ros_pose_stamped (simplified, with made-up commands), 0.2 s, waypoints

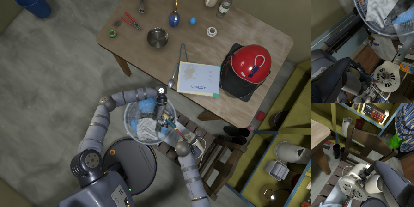R 549 36 886, 9 23 -97, 40 -90 -17, 0, tips 17 46 122, 22 53 127, 5 47 122, -12 45 120, -27 51 110. L 493 202 880, 28 -95 -13, 88 20 43, 12, tips 27 -30 123, 23 -59 125, 6 -54 122, -10 -43 56, -22 -41 51. Camera 413 237 1897, 5 12 -99, 89 -45 -1
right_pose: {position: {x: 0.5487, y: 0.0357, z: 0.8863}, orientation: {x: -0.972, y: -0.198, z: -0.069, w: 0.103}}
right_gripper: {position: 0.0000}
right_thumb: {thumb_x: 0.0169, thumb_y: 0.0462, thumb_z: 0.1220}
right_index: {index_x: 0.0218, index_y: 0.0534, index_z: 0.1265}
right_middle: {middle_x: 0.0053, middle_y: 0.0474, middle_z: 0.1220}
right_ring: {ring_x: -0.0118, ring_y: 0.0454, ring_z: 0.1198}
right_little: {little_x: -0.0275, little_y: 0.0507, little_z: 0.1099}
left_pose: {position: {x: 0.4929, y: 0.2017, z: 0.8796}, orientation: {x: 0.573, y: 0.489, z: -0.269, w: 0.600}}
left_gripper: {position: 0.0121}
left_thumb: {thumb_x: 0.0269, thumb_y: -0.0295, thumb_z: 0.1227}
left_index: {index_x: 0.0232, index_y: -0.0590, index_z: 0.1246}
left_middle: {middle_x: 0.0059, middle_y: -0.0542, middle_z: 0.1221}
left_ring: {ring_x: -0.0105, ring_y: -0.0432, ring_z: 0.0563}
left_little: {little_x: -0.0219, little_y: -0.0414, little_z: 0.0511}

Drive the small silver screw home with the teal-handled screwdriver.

right_pose: {position: {x: 0.5498, y: 0.0352, z: 0.8819}, orientation: {x: -0.973, y: -0.197, z: -0.065, w: 0.107}}
right_gripper: {position: 0.0009}
right_thumb: {thumb_x: 0.0215, thumb_y: 0.0795, thumb_z: 0.1004}
right_index: {index_x: 0.0176, index_y: 0.0249, index_z: 0.1121}
right_middle: {middle_x: 0.0051, middle_y: 0.0427, middle_z: 0.1194}
right_ring: {ring_x: -0.0114, ring_y: 0.0436, ring_z: 0.1189}
right_little: {little_x: -0.0274, little_y: 0.0471, little_z: 0.1086}
left_pose: {position: {x: 0.4916, y: 0.2027, z: 0.8791}, orientation: {x: 0.579, y: 0.486, z: -0.272, w: 0.595}}
left_gripper: {position: 0.0009}
left_thumb: {thumb_x: 0.0192, thumb_y: -0.0567, thumb_z: 0.1129}
left_index: {index_x: 0.0210, index_y: -0.0455, index_z: 0.1195}
left_middle: {middle_x: 0.0058, middle_y: -0.0474, middle_z: 0.1184}
left_ring: {ring_x: -0.0105, ring_y: -0.0434, ring_z: 0.0560}
left_little: {little_x: -0.0212, little_y: -0.0410, little_z: 0.0516}
